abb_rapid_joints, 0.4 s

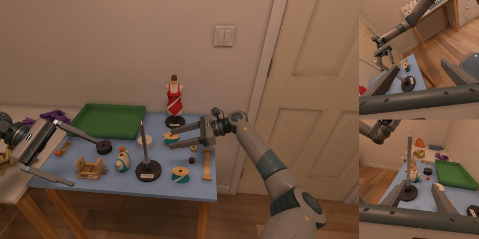R joints 51 48 -39 73 -54 73 -73, 703 -274 150, 18 92 -35, 98 -19 0, 74. L joints 52 25 -29 103 -74 89 -63, 544 15 242, -24 -85 -46, -84 42 -34, 128. Torso joints 609. Base. Camera 80 -215 719, 79 -11 -60, -14 -99 -1
T_ROB_R: MoveAbsJ [50.8,48.3,-39.4,73.2,-54.5,73.0,-72.9], vmax, fine, tool0;
T_ROB_R: g_MoveTo 74.0;
T_ROB_L: MoveAbsJ [51.7,24.8,-29.2,103.1,-74.2,89.0,-62.8], vmax, fine, tool0;
T_ROB_L: g_MoveTo 128.0;
Set_torso [608.8];
Set_base [0.0,0.0,0.0];

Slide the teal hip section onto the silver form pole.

T_ROB_R: MoveAbsJ [71.4,36.2,-54.9,49.5,-77.2,78.7,-66.7], vmax, fine, tool0;
T_ROB_L: MoveAbsJ [51.7,24.8,-29.2,103.3,-74.2,89.0,-62.7], vmax, fine, tool0;
Set_base [0.1,0.1,0.0];
